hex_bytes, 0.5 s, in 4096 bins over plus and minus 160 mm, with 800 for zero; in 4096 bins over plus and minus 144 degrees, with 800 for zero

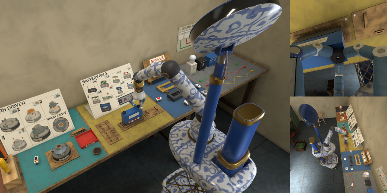R -45 1022 1169, -1 100 0, 98 1 -19, 21, tips 0 -20 132, 15 9 131, -15 10 131. Base. Camera 1138, 0 62 78, 100 0 0

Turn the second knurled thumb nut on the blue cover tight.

7FD80180280180379ADD18007CF81885381F82E7B283082F800800800
